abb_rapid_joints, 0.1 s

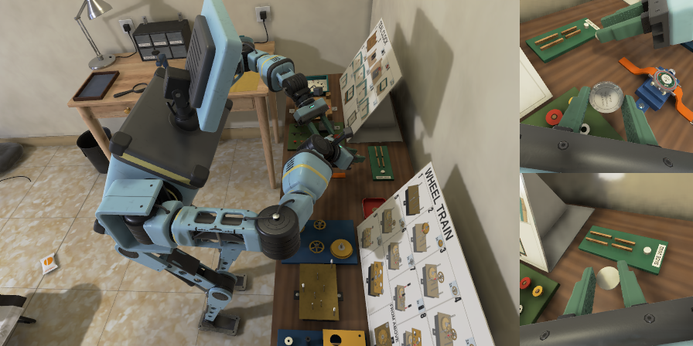R joints 124 9 -94 93 -136 52 66, 606 133 927, 64 51 -57, 61 -79 -2, 29. L joints 115 79 -84 128 -91 35 -2, 502 230 929, 52 -62 -58, -77 -64 -1, 42. Torso joints 329. Base. Camera 525 -734 1747, -20 68 -71, 98 15 -13
T_ROB_R: MoveAbsJ [123.8,8.9,-94.4,93.0,-136.5,52.2,66.1], vmax, fine, tool0;
T_ROB_R: g_MoveTo 29.5;
T_ROB_L: MoveAbsJ [114.6,78.8,-83.9,128.2,-91.3,35.3,-1.7], vmax, fine, tool0;
T_ROB_L: g_MoveTo 41.7;
Set_torso [329.4];
Set_base [0.0,0.0,0.0];

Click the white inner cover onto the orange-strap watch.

T_ROB_R: MoveAbsJ [124.0,13.1,-94.2,105.5,-139.6,57.2,71.3], vmax, fine, tool0;
T_ROB_R: g_MoveTo 21.5;
T_ROB_L: MoveAbsJ [114.5,78.8,-84.0,128.2,-91.5,35.3,-1.7], vmax, fine, tool0;
T_ROB_L: g_MoveTo 31.8;
Set_torso [330.7];
Set_base [0.0,0.1,0.0];
